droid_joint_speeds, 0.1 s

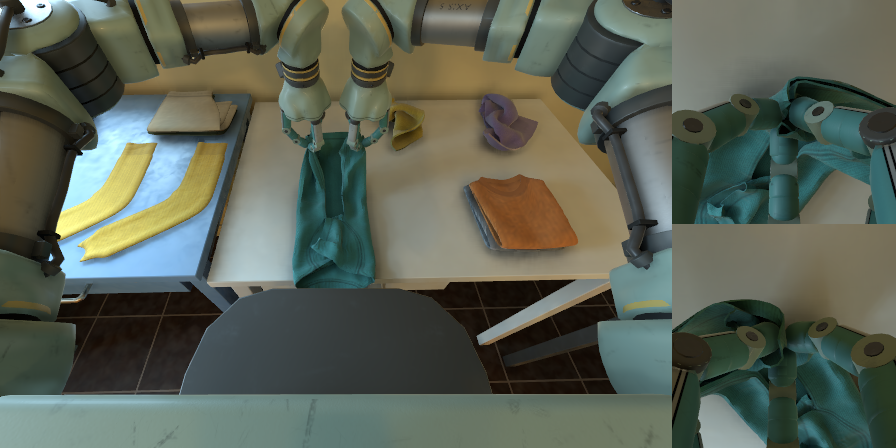R joints 105 16 -103 80 -111 96 3, 584 -55 911, 14 0 -99, -85 -51 -12, 3, tips 0 -10 145, 9 4 144, -9 4 144. L joints 103 16 -100 80 -115 99 3, 583 56 911, 13 0 -99, 86 -49 12, 5, tips 0 11 145, 8 -5 144, -9 -5 144. Torso joints 260. Base. Head 0 54. Camera 100 0 1285, 58 0 -82, 0 -100 0

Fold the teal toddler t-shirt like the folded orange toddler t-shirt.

[0.10, 0.11, 0.04, 0.43, -0.11, -0.02, 0.34, 1.00, 0.000, 0.000, 0.000, 0.000, 0.000, 0.000, 0.000, 0.000, 0.000, 0.09, 0.11, 0.04, 0.42, -0.09, 0.01, 0.31, 1.00, 0.000, 0.000, 0.000, 0.000, 0.000, 0.000, 0.000, 0.000, 0.000, 0.000, 0.000, 0.000, 0.00, 0.00, 0.00]
